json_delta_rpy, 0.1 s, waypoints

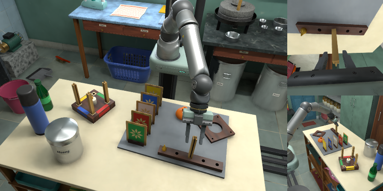R 738 234 148, 51 6 -86, -10 99 1, 42. Camera 1318 181 884, -71 -19 -67, -26 96 1

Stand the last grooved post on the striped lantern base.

{"arm": {"position": {"x": 3.1, "y": 0.6, "z": -7.0}, "rotation": {"roll": -0.5, "pitch": 0.0, "yaw": 0.0}}}
